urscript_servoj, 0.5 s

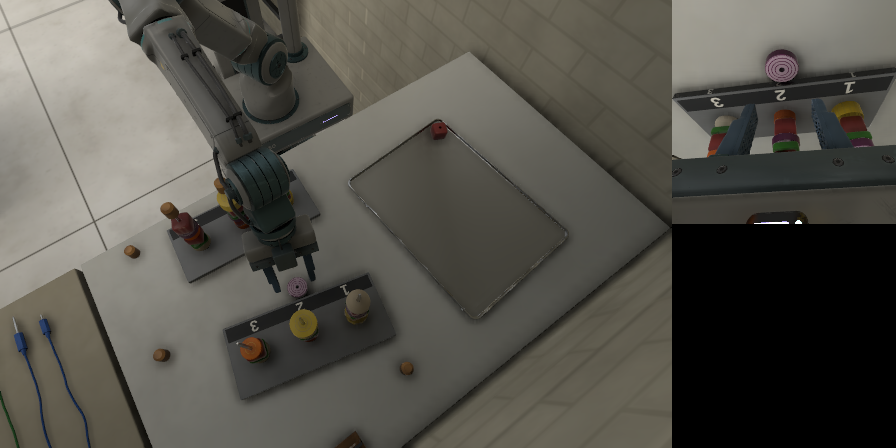R joints 64 32 62 95 -39 49 21, 615 -198 78, 40 -9 -91, 21 98 0, 54. Torso joints 353. Base. Camera 804 -213 712, -35 20 -92, 51 86 -1
servoj([1.1233, 0.5655, 1.0815, 1.6558, -0.6799, 0.8465, 0.3603])
rq_move(129)
set_torso([0.353])
set_base([0.000, 0.000, 0.0000])

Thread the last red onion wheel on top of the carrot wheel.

servoj([1.0701, 0.6032, 0.9833, 1.7427, -0.7517, 0.7142, 0.4274])
set_base([0.000, 0.000, -0.0001])
